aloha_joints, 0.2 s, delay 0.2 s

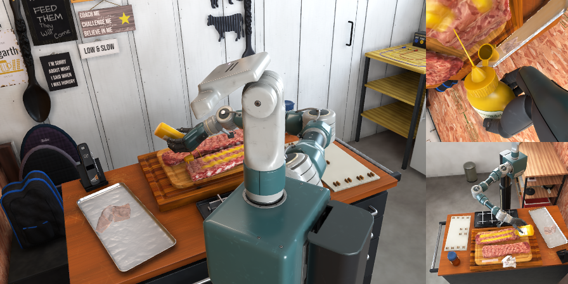R joints 60 80 -65 89 -45 33 6, 636 -397 190, 100 4 -8, -8 81 -58, 43, tips 15 16 124, 21 74 126, 3 74 125, -12 73 122, -27 69 109. Torso joints 777. Base. Camera -207 476 826, 53 -70 -48, -82 -57 -8
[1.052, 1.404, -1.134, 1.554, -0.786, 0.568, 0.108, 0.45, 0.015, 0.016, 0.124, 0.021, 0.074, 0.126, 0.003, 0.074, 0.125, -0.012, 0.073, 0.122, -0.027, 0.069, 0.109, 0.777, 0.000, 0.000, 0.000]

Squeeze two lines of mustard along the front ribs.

[1.072, 1.383, -1.147, 1.571, -0.843, 0.547, 0.168, 0.30, 0.015, 0.042, 0.118, 0.021, 0.058, 0.123, 0.004, 0.065, 0.123, -0.011, 0.070, 0.121, -0.027, 0.069, 0.109, 0.777, 0.000, 0.000, 0.000]
